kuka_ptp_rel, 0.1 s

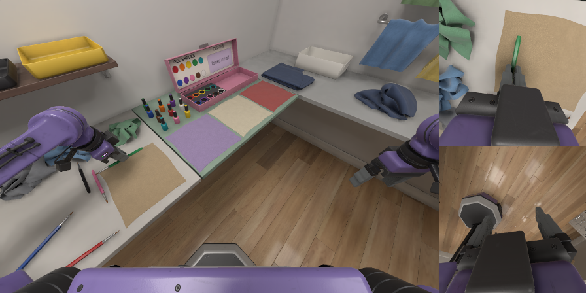R joints 110 106 89 122 -32 -139 70, 335 -469 75, 0 0 -100, 0 -100 0, 94. L joints 117 90 75 125 -58 -101 21, 442 352 60, 29 -7 -96, -69 -70 -16, 8. Torso joints 556. Base. Head 0 50. Camera 127 0 488, 64 0 -77, 0 -100 0

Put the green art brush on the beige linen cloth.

L: PTP_REL {A1 -0.83, A2 -1.19, A3 -0.90, A4 -1.10, A5 1.30, A6 1.74, A7 -0.98}
L: GRIP(5.3)
